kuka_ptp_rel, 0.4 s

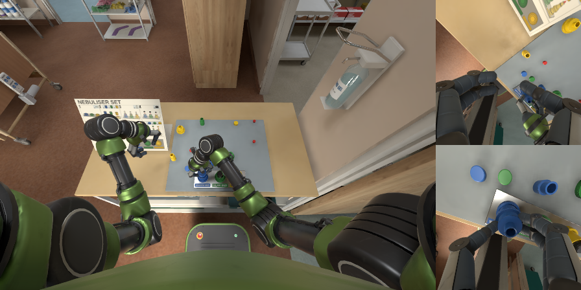R joints -35 7 95 38 -96 103, 401 81 908, 1 -3 -100, 48 -88 3, 30, tips 0 -23 144, 12 25 146, -12 24 146. L joints 21 3 128 38 -107 135, 451 293 1066, 0 0 -100, 72 -69 1, 34, tips 0 26 130, 12 -25 131, -12 -25 130. Torso joints 723. Base. Head 0 60. Camera 98 1 1712, 50 0 -87, 0 -100 0

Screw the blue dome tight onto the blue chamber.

R: PTP_REL {A1 -3.54, A2 -5.14, A3 5.84, A4 -16.34, A5 19.60, A6 36.36}
R: GRIP(15.8)
L: PTP_REL {A1 -0.06, A2 0.08, A3 -0.10, A4 -0.04, A5 0.01, A6 0.04}
L: GRIP(34.2)
